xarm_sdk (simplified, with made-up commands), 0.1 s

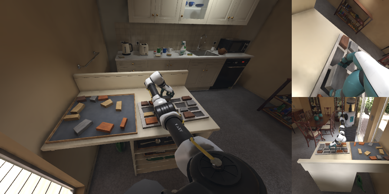R 494 -615 954, 0 0 -100, -50 -87 0, 62, tips 15 8 125, 23 84 126, 7 86 126, -10 43 56, -22 42 51. Base. Head -38 36. Camera 80 -59 1463, 62 -49 -61, -61 -79 2
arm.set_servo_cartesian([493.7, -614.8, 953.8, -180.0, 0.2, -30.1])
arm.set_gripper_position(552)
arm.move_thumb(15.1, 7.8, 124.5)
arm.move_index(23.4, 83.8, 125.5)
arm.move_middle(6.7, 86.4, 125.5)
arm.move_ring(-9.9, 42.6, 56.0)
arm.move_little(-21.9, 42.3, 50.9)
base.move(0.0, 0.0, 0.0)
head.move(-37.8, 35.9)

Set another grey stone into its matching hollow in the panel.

arm.set_servo_cartesian([494.0, -615.2, 937.5, -180.0, 0.2, -30.1])
arm.set_gripper_position(421)
arm.move_thumb(17.0, 39.8, 119.5)
arm.move_index(22.4, 70.9, 124.5)
arm.move_middle(6.2, 68.5, 122.4)
arm.move_ring(-10.2, 42.1, 56.3)
arm.move_little(-21.3, 41.4, 51.5)
base.move(0.0, 0.1, 0.0)
head.move(-37.7, 35.9)
